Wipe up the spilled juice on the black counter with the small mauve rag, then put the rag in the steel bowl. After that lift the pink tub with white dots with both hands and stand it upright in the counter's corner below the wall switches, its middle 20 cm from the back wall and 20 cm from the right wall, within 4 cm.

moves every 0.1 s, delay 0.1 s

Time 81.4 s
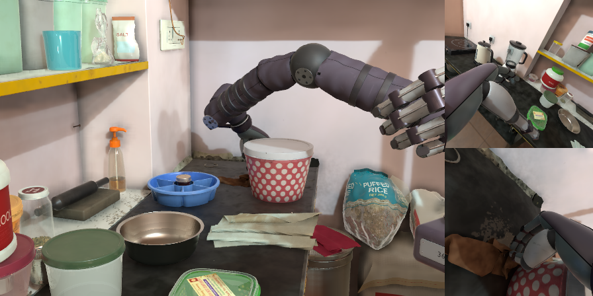C513 R529604608515596475561511578000t516527639i521540639m505538639r487542636l472545621e553518526 L553519374445554564577504563114t515524637i521391641m504391641r487390636l472389618e688468381

R524505513
R522503514
R520501515
R517501516
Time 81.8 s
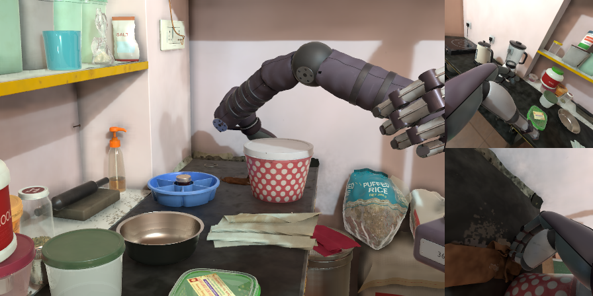C513 R536606612515596475561511578000t516527639i521540639m505538639r487542636l472545621e554517528 L553519374445554564577504563114t515524637i521391641m504391641r487390636l472389618e688468381

R510500516
R501500513
R491499508
R484499502
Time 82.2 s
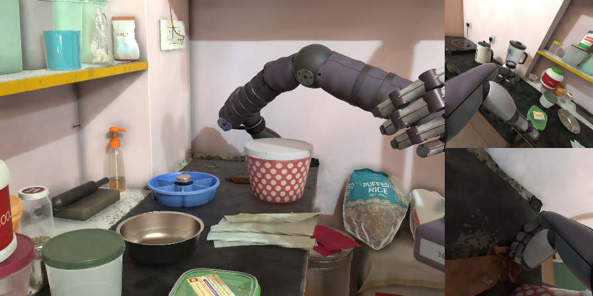C513 R537606616515596475561511578000t516527639i521540639m505538639r487542636l472545621e555519531 L553519374445554564577504563114t515524637i521391641m504391641r487390636l472389618e688468381

R481499495
R480499490
R481499487
R481499484
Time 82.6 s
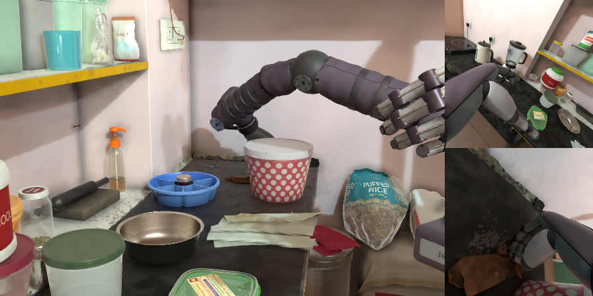C513 R531606614515596475561511578000t516527639i521540639m505538639r487542636l472545621e553522530 L553519374445554564577504563114t515524637i521391641m504391641r487390636l472389618e688468381

R484499483
R486499482
R495499484
R504499489
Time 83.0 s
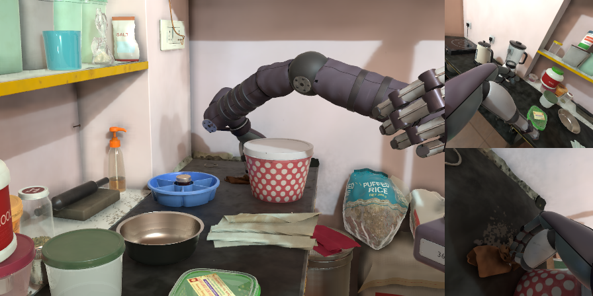C513 R526606609515596475561511578000t516527639i521540639m505538639r487542636l472545621e552522528 L553519374445554564577504563114t515524637i521391641m504391641r487390636l472389618e688468381

R514498496
R520498501
R523499506
R523499509
